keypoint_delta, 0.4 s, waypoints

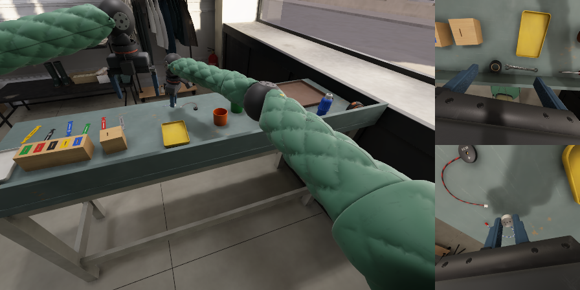R -230 499 882, -16 99 3, -15 1 -99, 22. L -264 292 586, 0 100 0, 99 0 17, 110. Camera 543, 0 67 74, 100 0 0

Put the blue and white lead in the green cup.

R576376501503502484526503503 L500500500500500500500500500
